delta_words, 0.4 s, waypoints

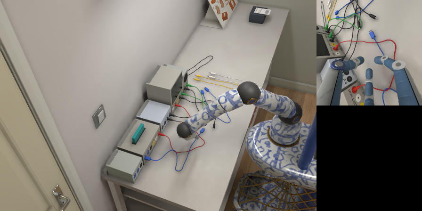R 60 1369 1148, 12 78 61, -16 62 -77, 28, tips 0 -22 146, 19 11 146, -19 11 147. Base. Camera 2287, -6 71 70, 100 8 0

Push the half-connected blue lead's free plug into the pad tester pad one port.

R right 44 down 41 away 43 tipnear 2 cw 23 tipleft 1 open 1t500500500i500500500m500500500 B500500500
